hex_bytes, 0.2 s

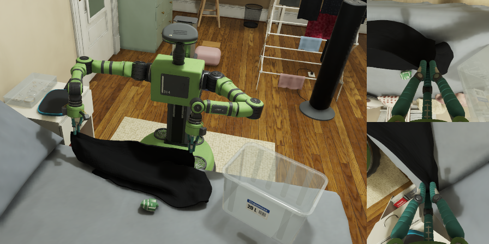R -481 1073 1358, -5 97 -23, -18 -23 -96, 10. L 106 1068 1254, -4 97 -25, 94 12 32, 9. Camera 1222, 4 58 81, 100 -6 0

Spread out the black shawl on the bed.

80592161B6C281A801F146D878364688D700802F27
